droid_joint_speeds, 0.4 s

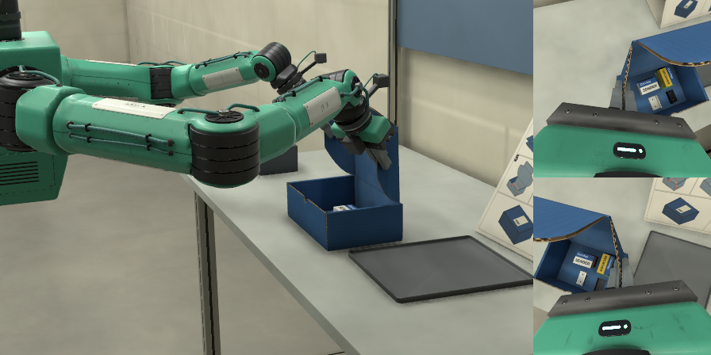R joints 84 50 -81 94 72 -57 21, 746 -242 179, 58 28 -77, 45 -89 2, 2. L joints 77 25 -70 90 55 -71 34, 747 35 185, 57 -29 -77, -47 -88 -2, 2. Torso joints 631. Base. Camera 45 -1727 602, 28 92 -27, 95 -30 -3

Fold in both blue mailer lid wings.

[0.02, -0.12, -0.04, 0.18, -0.58, -0.32, 1.07, 1.00, 0.02, -0.19, -0.06, 0.02, -0.42, -0.38, 0.83, 1.00, -0.005, 0.000, 0.000, 0.000]
